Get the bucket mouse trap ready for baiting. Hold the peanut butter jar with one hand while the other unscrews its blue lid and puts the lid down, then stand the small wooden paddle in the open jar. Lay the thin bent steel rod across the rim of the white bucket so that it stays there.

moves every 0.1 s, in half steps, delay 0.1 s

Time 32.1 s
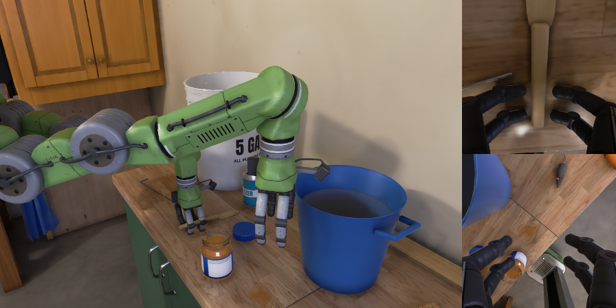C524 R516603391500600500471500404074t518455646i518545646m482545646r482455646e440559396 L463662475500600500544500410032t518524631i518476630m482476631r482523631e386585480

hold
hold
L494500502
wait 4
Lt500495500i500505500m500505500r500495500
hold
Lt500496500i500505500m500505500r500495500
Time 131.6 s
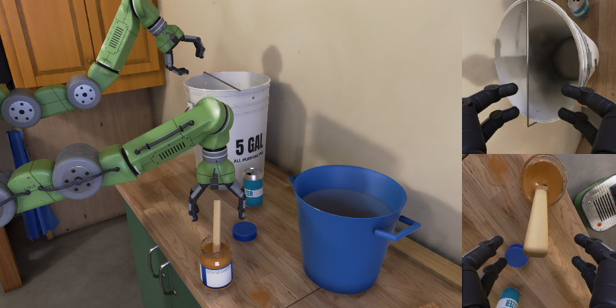C524 R486628442500600500400500498100t518442646i518558646m482558647r482442647e414584418 L466553553559577524429564471055t518536635i518465635m482465635r482535635e383565517

hold
hold
hold
hold
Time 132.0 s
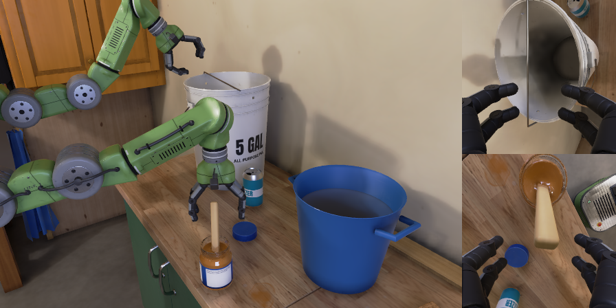C524 R486628442500600500400500498100t518442646i518558646m482558647r482442647e414584418 L466553553559577524429564471055t518536635i518465635m482465635r482535635e383565517

hold
hold
hold
hold
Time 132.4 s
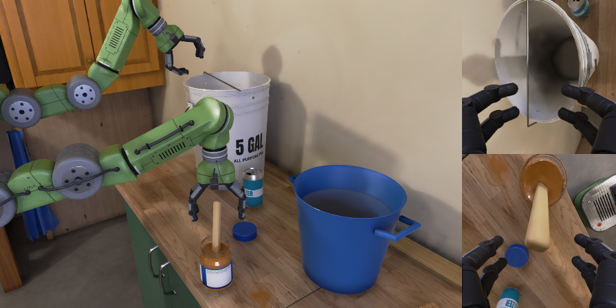C524 R486628442500600500400500498100t518442646i518558646m482558647r482442647e414584418 L466553553559577524429564471055t518536635i518465635m482465635r482535635e383565517

hold
hold
hold
hold
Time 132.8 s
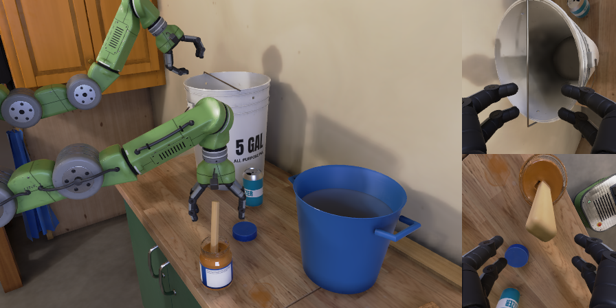C524 R486628442500600500400500498100t518442646i518558646m482558647r482442647e414584418 L466553553559577524429564471055t518536635i518465635m482465635r482535635e383565517

hold
hold
hold
hold
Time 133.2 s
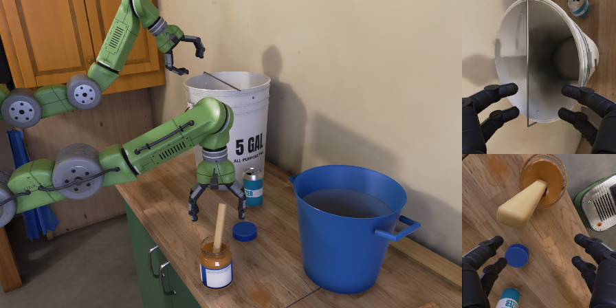C524 R486628442500600500400500498100t518442646i518558646m482558647r482442647e414584418 L466553553559577524429564471055t518536635i518465635m482465635r482535635e383565517

hold
hold
hold
hold
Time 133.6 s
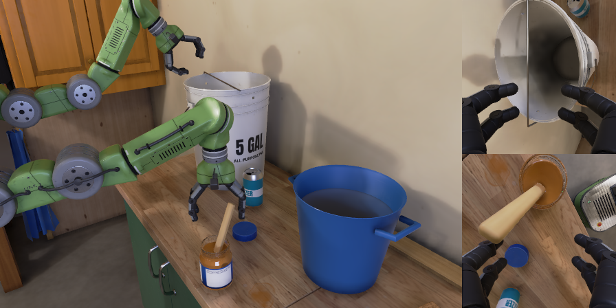C524 R486628442500600500400500498100t518442646i518558646m482558647r482442647e414584418 L466553553559577524429564471055t518536635i518465635m482465635r482535635e383565517

hold
hold
hold
hold
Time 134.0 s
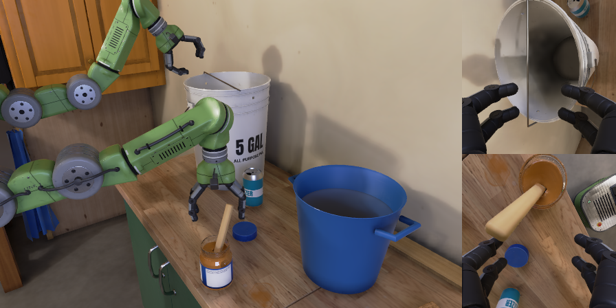C524 R486628442500600500400500498100t518442646i518558646m482558647r482442647e414584418 L466553553559577524429564471055t518536635i518465635m482465635r482535635e383565517

hold
hold
hold
hold
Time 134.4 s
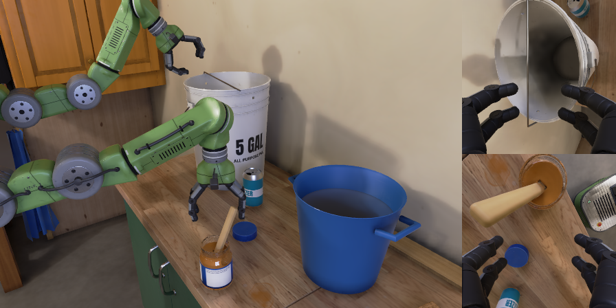C524 R486628442500600500400500498100t518442646i518558646m482558647r482442647e414584418 L466553553559577524429564471055t518536635i518465635m482465635r482535635e383565517

hold
hold
hold
hold
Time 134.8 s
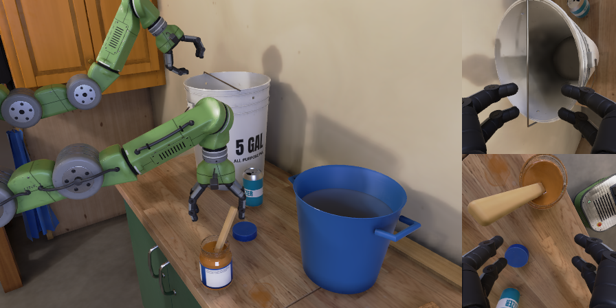C524 R486628442500600500400500498100t518442646i518558646m482558647r482442647e414584418 L466553553559577524429564471055t518536635i518465635m482465635r482535635e383565517

hold
hold
hold
hold
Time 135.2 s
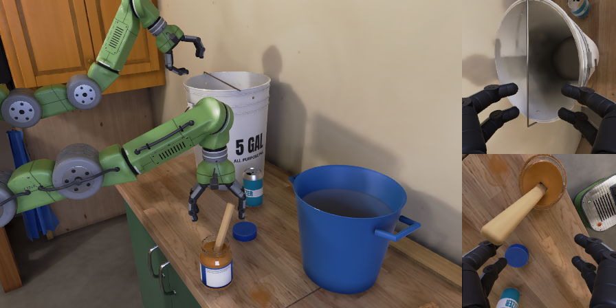C524 R486628442500600500400500498100t518442646i518558646m482558647r482442647e414584418 L466553553559577524429564471055t518536635i518465635m482465635r482535635e383565517

hold
hold
hold
hold
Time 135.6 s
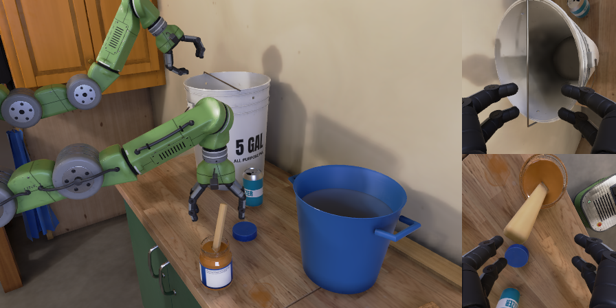C524 R486628442500600500400500498100t518442646i518558646m482558647r482442647e414584418 L466553553559577524429564471055t518536635i518465635m482465635r482535635e383565517

hold
hold
hold
hold
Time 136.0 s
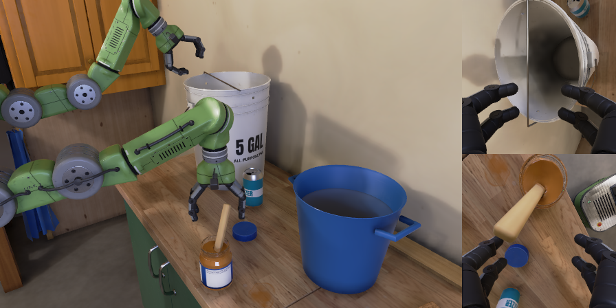C524 R486628442500600500400500498100t518442646i518558646m482558647r482442647e414584418 L466553553559577524429564471055t518536635i518465635m482465635r482535635e383565517

hold
hold
hold
hold
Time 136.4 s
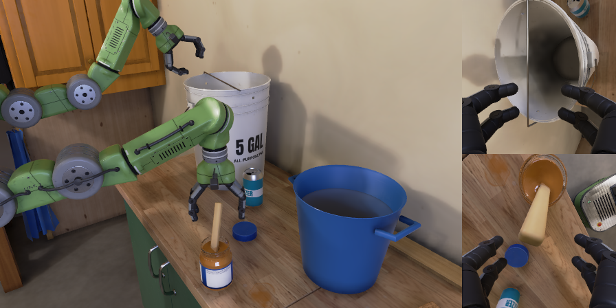C524 R486628442500600500400500498100t518442646i518558646m482558647r482442647e414584418 L466553553559577524429564471055t518536635i518465635m482465635r482535635e383565517

hold
hold
hold
hold
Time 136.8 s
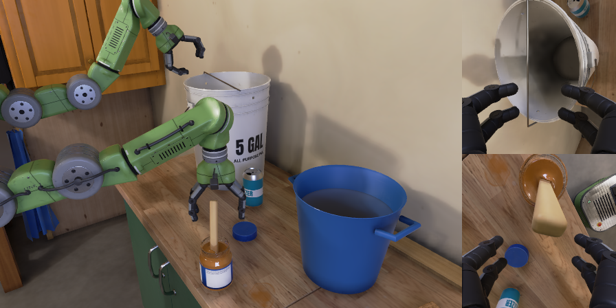C524 R486628442500600500400500498100t518442646i518558646m482558647r482442647e414584418 L466553553559577524429564471055t518536635i518465635m482465635r482535635e383565517

hold
hold
hold
hold
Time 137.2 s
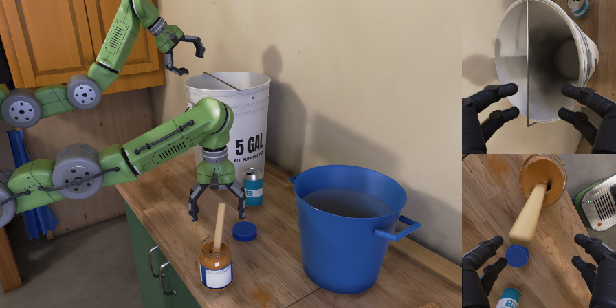C524 R486628442500600500400500498100t518442646i518558646m482558647r482442647e414584418 L466553553559577524429564471055t518536635i518465635m482465635r482535635e383565517

hold
hold
hold
hold
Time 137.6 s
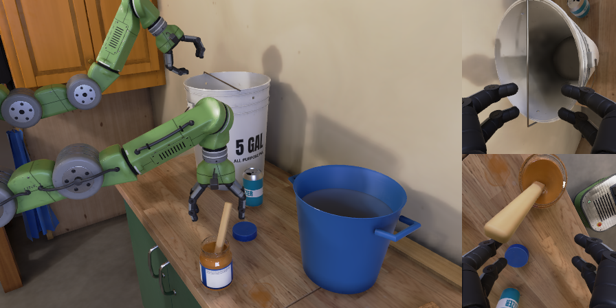C524 R486628442500600500400500498100t518442646i518558646m482558647r482442647e414584418 L466553553559577524429564471055t518536635i518465635m482465635r482535635e383565517

hold
hold
hold
hold
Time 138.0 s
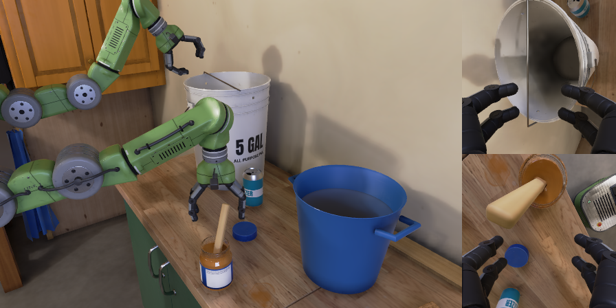C524 R486628442500600500400500498100t518442646i518558646m482558647r482442647e414584418 L466553553559577524429564471055t518536635i518465635m482465635r482535635e383565517

hold
hold
hold
hold
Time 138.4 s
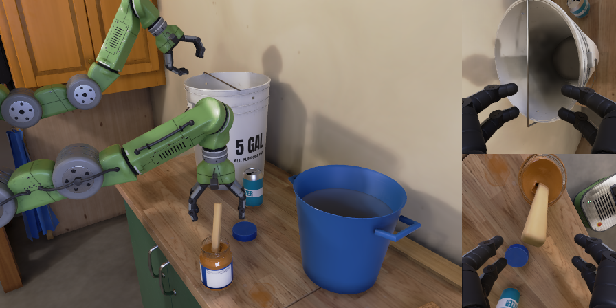C524 R486628442500600500400500498100t518442646i518558646m482558647r482442647e414584418 L466553553559577524429564471055t518536635i518465635m482465635r482535635e383565517

hold
hold
hold
hold
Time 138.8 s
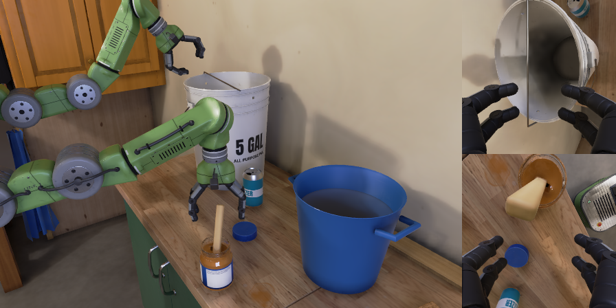C524 R486628442500600500400500498100t518442646i518558646m482558647r482442647e414584418 L466553553559577524429564471055t518536635i518465635m482465635r482535635e383565517

hold
hold
hold
hold
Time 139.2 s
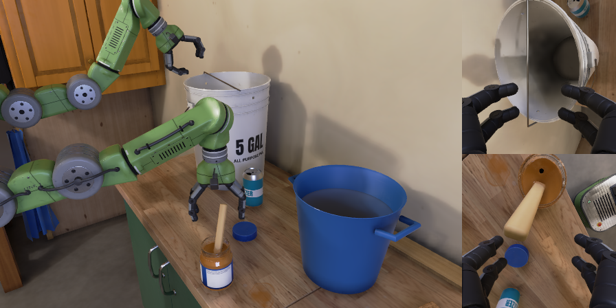C524 R486628442500600500400500498100t518442646i518558646m482558647r482442647e414584418 L466553553559577524429564471055t518536635i518465635m482465635r482535635e383565517

hold
hold
hold
hold
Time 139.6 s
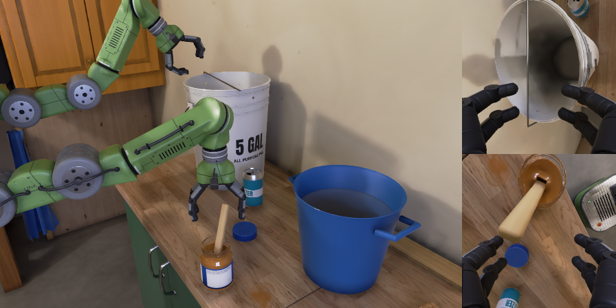C524 R486628442500600500400500498100t518442646i518558646m482558647r482442647e414584418 L466553553559577524429564471055t518536635i518465635m482465635r482535635e383565517

hold
hold
hold
hold
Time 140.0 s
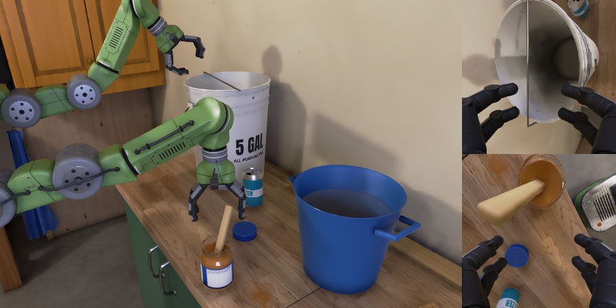C524 R486628442500600500400500498100t518442646i518558646m482558647r482442647e414584418 L466553553559577524429564471055t518536635i518465635m482465635r482535635e383565517

hold
hold
hold
hold
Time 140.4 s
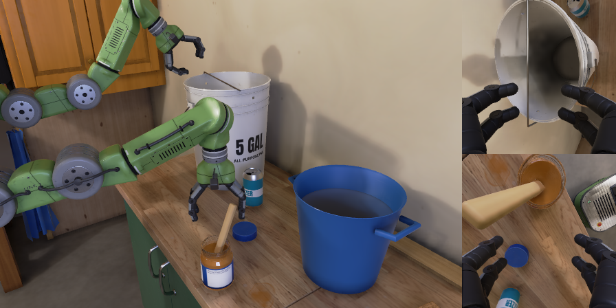C524 R486628442500600500400500498100t518442646i518558646m482558647r482442647e414584418 L466553553559577524429564471055t518536635i518465635m482465635r482535635e383565517

hold
hold
hold
hold
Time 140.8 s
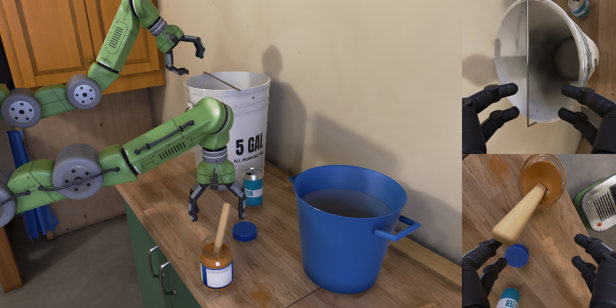C524 R486628442500600500400500498100t518442646i518558646m482558647r482442647e414584418 L466553553559577524429564471055t518536635i518465635m482465635r482535635e383565517

hold
hold
hold
hold
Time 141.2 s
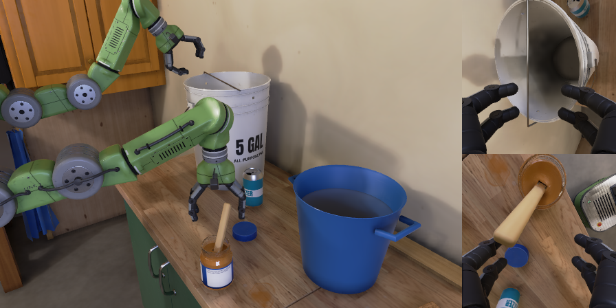C524 R486628442500600500400500498100t518442646i518558646m482558647r482442647e414584418 L466553553559577524429564471055t518536635i518465635m482465635r482535635e383565517

hold
hold
hold
hold
